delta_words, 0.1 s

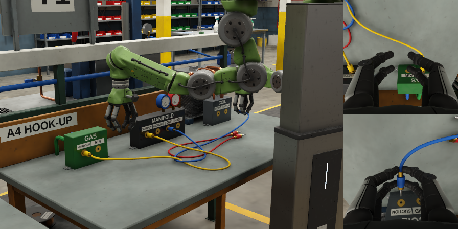R 354 535 2146, -1 100 0, -74 -1 -67, 3, tips 18 -9 145, 18 10 145, -18 13 145, -18 -14 145. L -186 453 1585, 0 100 0, -72 0 -70, 29, tips 18 22 146, 18 -23 147, -18 -23 147, -18 23 146. Base. Camera 609, 0 25 97, 100 0 0

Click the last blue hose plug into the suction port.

R left 8 down 10 away 23 tipaway 1 ccw 5 close 3t500536474i500452458m500451460r500548461 L right 0 open 1i500500500m500500500r500499500 B500500500
